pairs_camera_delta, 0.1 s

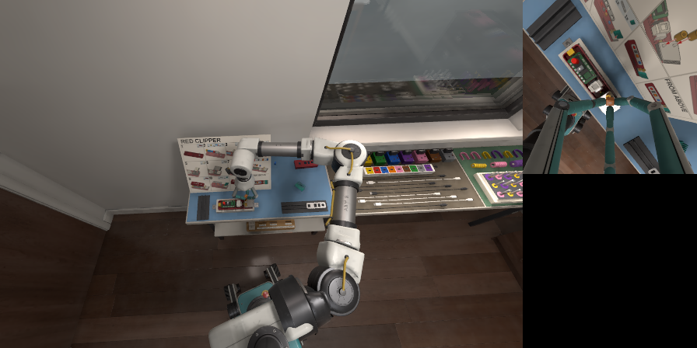R -69 108 1003, 0 50 87, 88 -41 24, 11, tips 0 -14 199, 12 8 199, -6 4 198. Base. Head -22 60. Camera 1010, 0 -49 -87

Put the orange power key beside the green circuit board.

position x=-49 y=+12 z=-3 rotation rx=+0.1 ry=-14.4 rz=-24.3 grip=-11 thumb thumb_x=+0 thumb_y=+4 thumb_z=-1 index index_x=-4 index_y=-6 index_z=-2 middle middle_x=+0 middle_y=+0 middle_z=+0 | base forward=+0 left=+0 turn_left=+0.0
